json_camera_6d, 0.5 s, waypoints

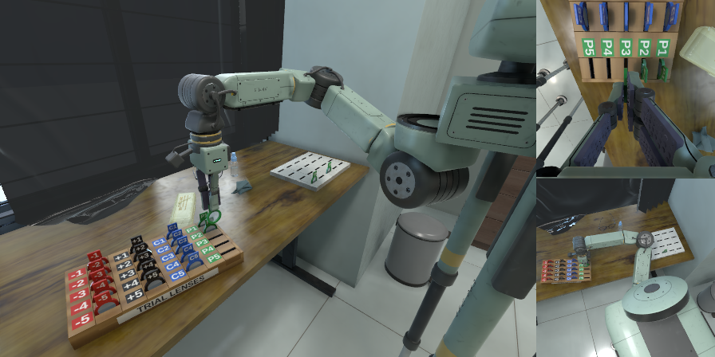R -131 56 589, -2 90 44, -61 -36 70, 3. Base. Camera 451, 2 -90 -44
{"arm": {"position": [-0.131, 0.056, 0.589], "rotation": [-0.791, 0.259, -0.554, -0.612, -0.359, 0.705], "gripper": 0.003}, "base": [0.000, 0.000, 0.000]}

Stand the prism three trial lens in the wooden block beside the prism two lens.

{"arm": {"position": [-0.132, 0.098, 0.610], "rotation": [-0.791, 0.260, -0.554, -0.612, -0.359, 0.705], "gripper": 0.000}, "base": [0.000, 0.000, 0.000]}
